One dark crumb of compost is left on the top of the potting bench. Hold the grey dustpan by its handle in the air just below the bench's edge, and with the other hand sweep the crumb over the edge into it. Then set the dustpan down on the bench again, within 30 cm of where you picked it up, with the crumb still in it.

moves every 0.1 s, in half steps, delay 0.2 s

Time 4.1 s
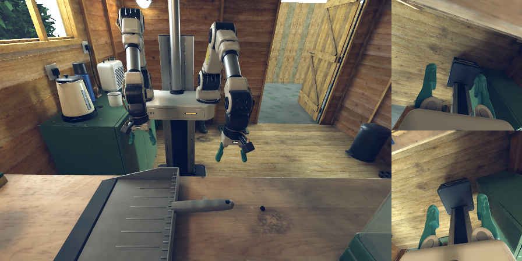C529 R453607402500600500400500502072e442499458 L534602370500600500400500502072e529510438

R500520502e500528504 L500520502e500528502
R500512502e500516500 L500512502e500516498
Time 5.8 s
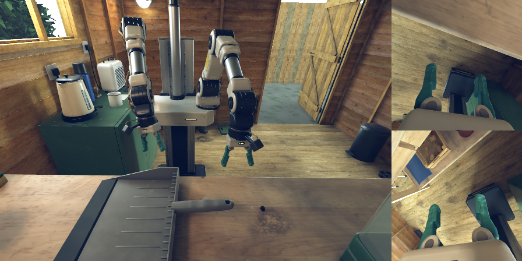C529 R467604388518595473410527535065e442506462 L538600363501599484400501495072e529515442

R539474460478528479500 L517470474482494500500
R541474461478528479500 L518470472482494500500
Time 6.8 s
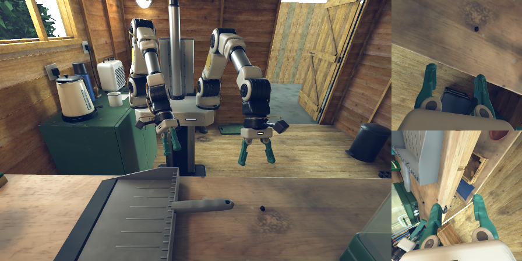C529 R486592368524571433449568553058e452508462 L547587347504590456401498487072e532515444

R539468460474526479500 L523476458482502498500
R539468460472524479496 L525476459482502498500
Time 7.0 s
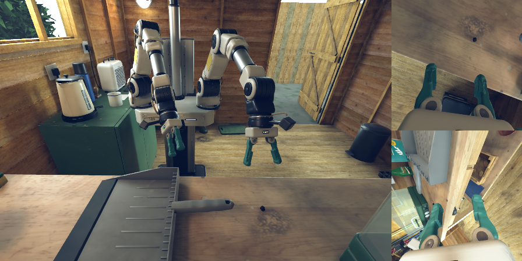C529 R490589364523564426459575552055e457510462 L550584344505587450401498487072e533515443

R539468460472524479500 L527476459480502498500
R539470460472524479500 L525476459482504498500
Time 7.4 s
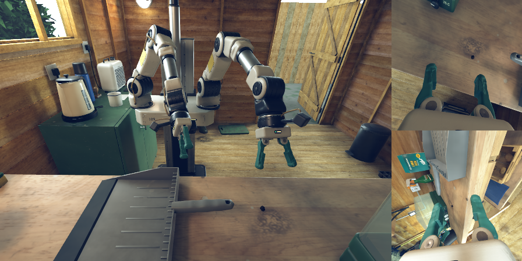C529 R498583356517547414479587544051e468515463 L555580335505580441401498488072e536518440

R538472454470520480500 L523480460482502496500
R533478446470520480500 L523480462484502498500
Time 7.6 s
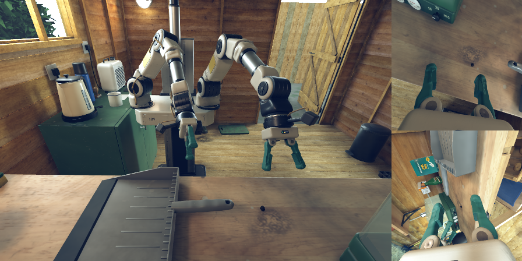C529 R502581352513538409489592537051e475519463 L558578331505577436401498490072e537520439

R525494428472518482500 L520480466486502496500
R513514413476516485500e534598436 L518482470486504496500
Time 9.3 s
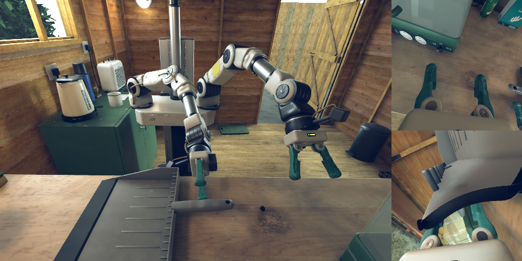C529 R507586321501512401510599512047e484550443 L566572318505564423400500494072e543528433

hold
hold
R496498485
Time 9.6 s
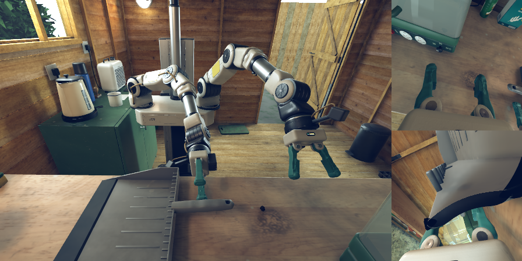C529 R506586322501512401510599512047e484550443 L565572318505564423400500494072e543528434

R494500467
R496502451
R498504447
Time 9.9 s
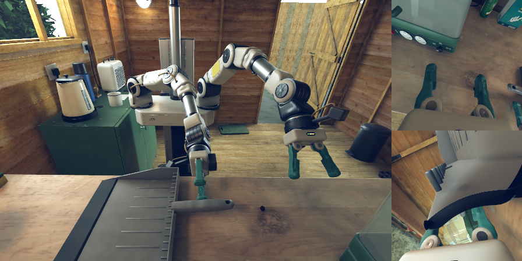C529 R506586321501512401510599512047e484551442 L565572318505564423400500494072e543527434

R500502454
R496502463
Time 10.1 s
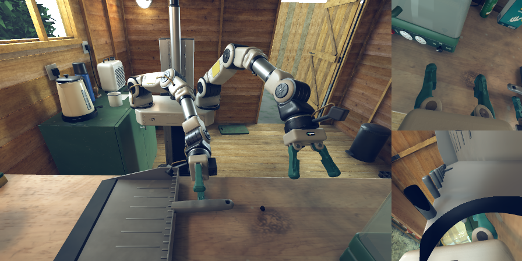C529 R506586316500513401510599513047e481554438 L565572318505564423400500494072e543527434

R496498479
hold
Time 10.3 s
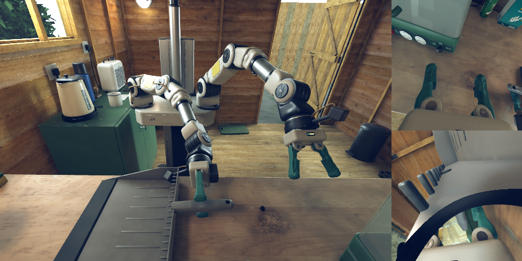C529 R506587311500513401510599513047e476559432 L565572318505564423400500494072e543527434

R498496502
R498496504498500500460
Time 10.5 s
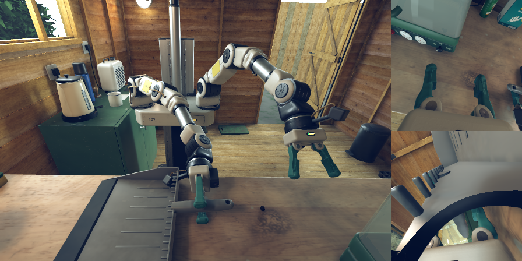C529 R506587308500513401510599513047e473564429 L565572318505564423400500494072e543527434

R498498504498500500460
R498498504500500500460
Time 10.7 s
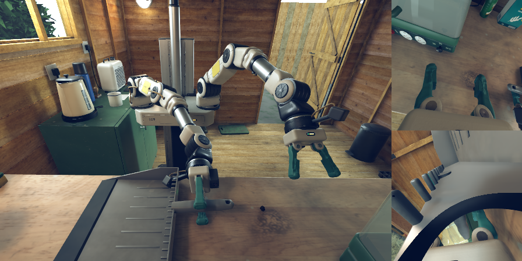C529 R506587308500513401511599513047e472564429 L565572318505564423400500494072e543527434

R498498504500500500461
hold
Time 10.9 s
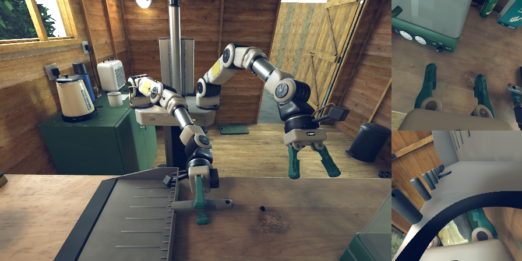C529 R506587308500512401511599512039e472565429 L565572318505564423400500494072e543527434

hold
R497494506
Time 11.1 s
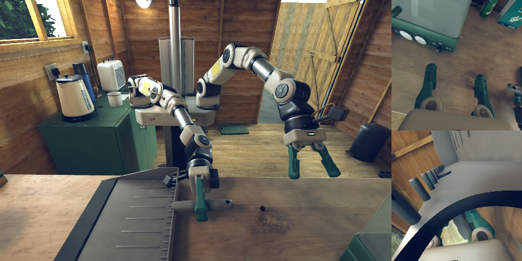C529 R506587308500512401510599512016e472565429 L565572318505564423400500494072e543527434

R498482514499500506500
R499468524501500512500
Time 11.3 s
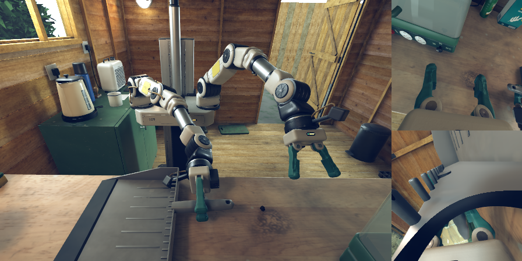C529 R506587308500512401510599512016e472565429 L565572318505564423400500494072e543527434

R500462530500500516500
R499466528502500516500
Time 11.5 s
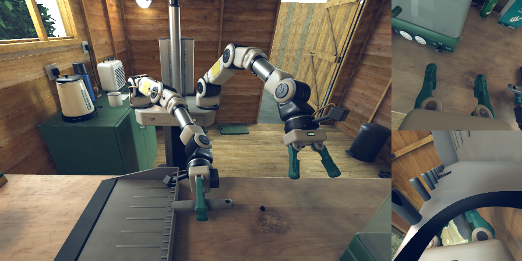C529 R506587308500512401510599512016e473563429 L565572318505564423400500494072e543527434

R498478520
hold
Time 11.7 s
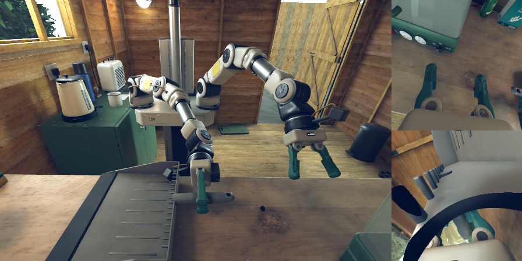C529 R507584310500512401506599512016e475558432 L565572318505564423400500494072e543527434

hold
hold
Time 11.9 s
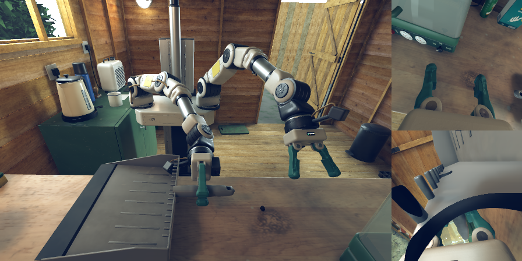C529 R507581312499513401502599513016e476554434 L565572318505564423400500494072e543527434

R498496504500500504500
hold
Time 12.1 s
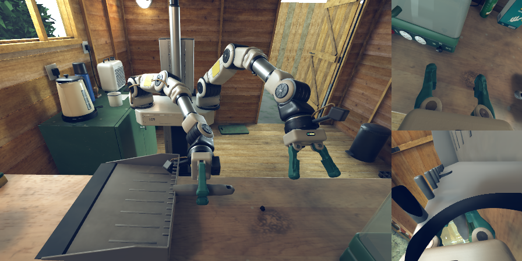C529 R507581312499513401501599513016e477554434 L565572318505564423400500494072e543527434

hold
hold
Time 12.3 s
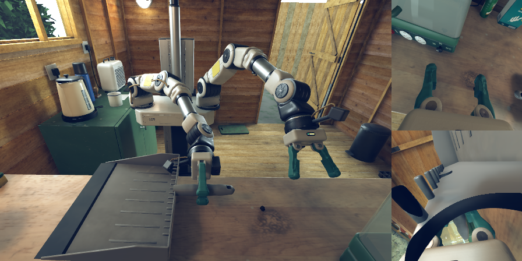C529 R507580312499513401501599513016e476554434 L565572318505564423400500494072e543527434

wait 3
R497498506
hold
hold
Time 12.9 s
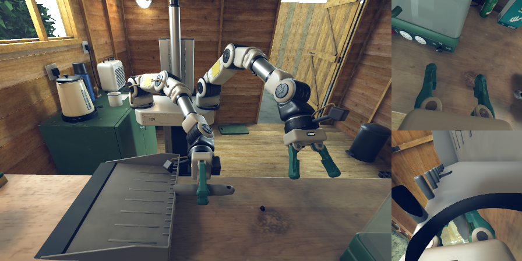C529 R507581312499513401501599513016e476554434 L565572318505564423400500494072e543527434

hold
R503498523500492504500
R511498544500484504500e542474549
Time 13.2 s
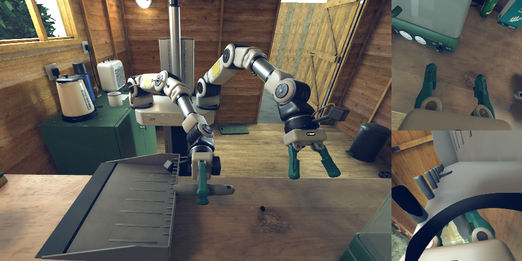C529 R507581313499513401501599513016e477554434 L565572318505564423400500494072e543527434

R513498562500478504500e547460562
R512498570500476504500e522444551
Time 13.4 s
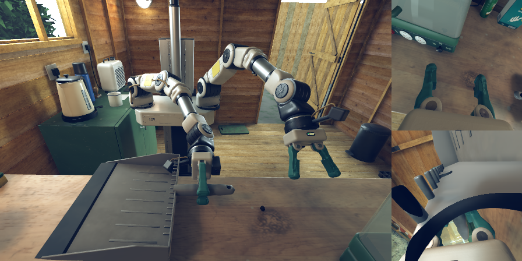C529 R507581313501513401500599513016e478553435 L565572318505564423400500494072e543527434

R513502576500472504500
R522506587502466504500
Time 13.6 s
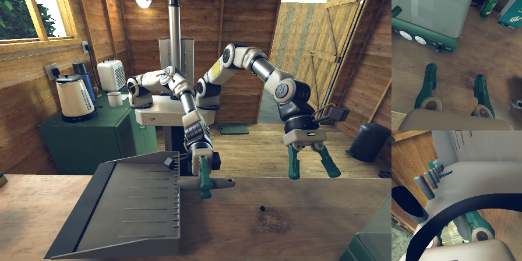C529 R510581319509513401498599513016e483549442 L565572318505564423400500494072e543527434

R530506598502460504500
R536504605500458504500
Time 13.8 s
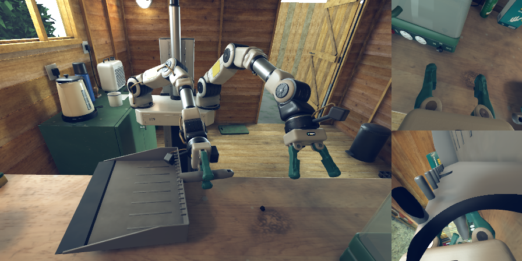C529 R511581326517513402496599512016e482542446 L565572318505564423400500494072e543527434

R535502607500458502500e469444524
R536502605500458502500e475456525
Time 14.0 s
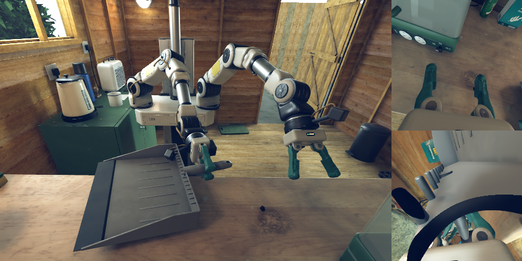C529 R513582335529514405493599512016e479534448 L565572318505564423400500494072e543527434

R536502605500458504500
R533502607498458504500
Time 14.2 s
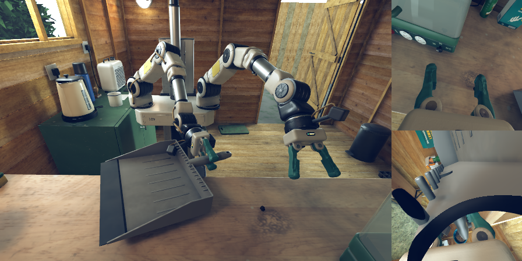C529 R517583345542514410491599511016e475527451 L565572318505564423400500494072e543527434

R533502607498458504500
R531502607496456502500
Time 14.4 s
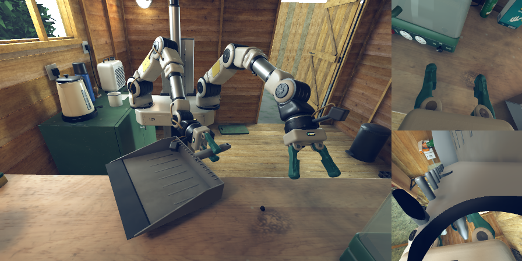C529 R520584355554514417489599510016e473523453 L565572318505564423400500494072e543527434

R532502605496458502500e488482515
R531502607496458502500e492486517
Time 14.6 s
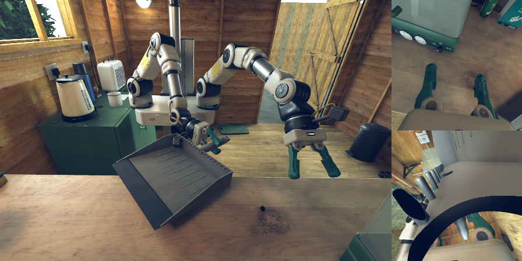C529 R523584363562515423488599509016e470520455 L565572318505564423400500494072e543527434

R533500607496458503500
R531502607496458503500
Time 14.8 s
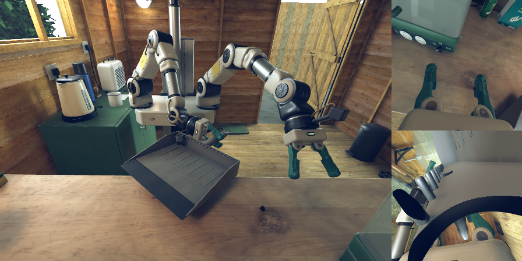C529 R526585375575514435486599506016e468518457 L565572318505564423400500494072e543527434

R531500607496458502500
R529502608496456502500
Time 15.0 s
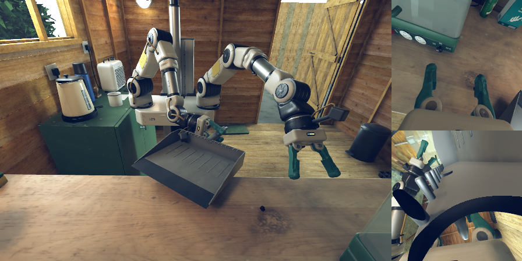C529 R529586385583515446485599503016e467516459 L565572318505564423400500494072e543528434

R529502608496458502500
R529506606494458499500e511502509
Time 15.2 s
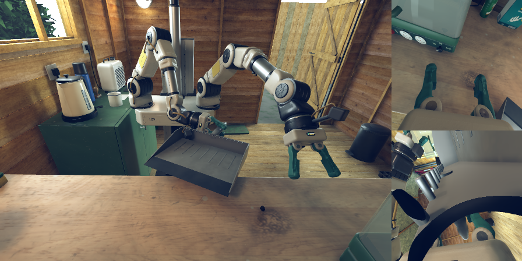C529 R532586396590515458484599501016e466515460 L565572318505564423400500494072e543528434

R532518603492460499500 L494502501502500500488
R531546590490464501500 L480514498506502501500
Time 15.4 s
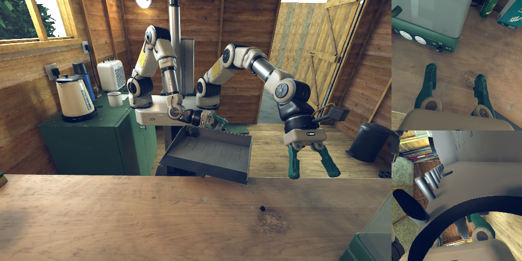C529 R535587406594516471483599498016e466514461 L565572318505564423400500494072e543528434

R528574568488472501500 L461528493512504499467
R522598533486484500500 L439542487518506500500
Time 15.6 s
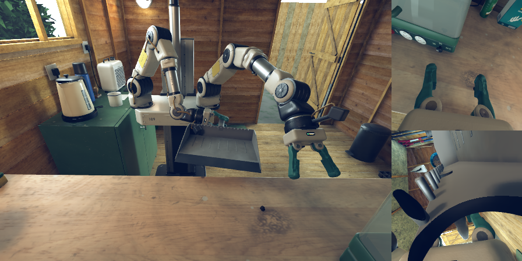C529 R538589416598515484484599495016e467515462 L565572318505564424400500494072e543528433

R515610508484494500500e569592460 L426552483522508501473
R513616495484500500500e567600466 L420558482524508501500
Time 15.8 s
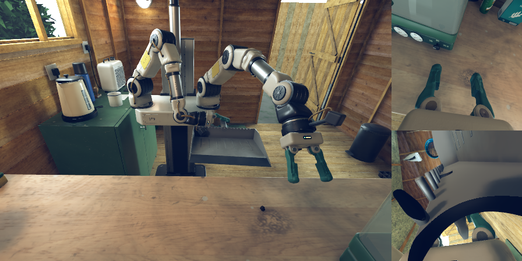C529 R541596423599515494484598490016e472519460 L562574317504567426400500495043e542529432

R513614492484502500500 L423558485522508499483
R516608486484502500500 L441552491518506500500
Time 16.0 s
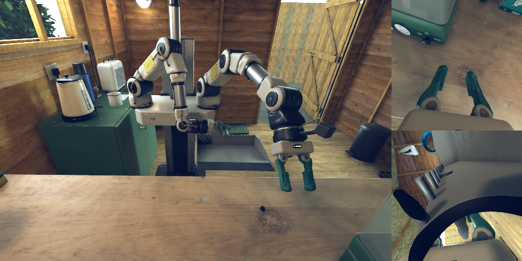C529 R543606424599515497485598485016e479527456 L555580315502572431400500498025e539533428

R518586472486502500500 L460546495512504499500
R522542452490502501500 L482540498
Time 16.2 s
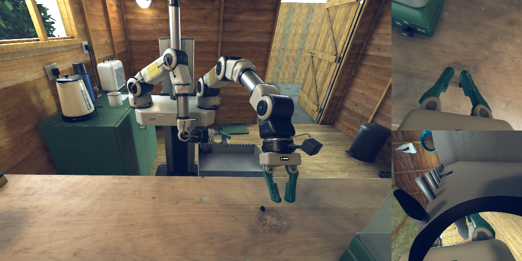C529 R544618423599515496485597481016e484537453 L548586314500578437400500500006e536538424

R523504440 L492534501
R521484444e497514488 L498524504
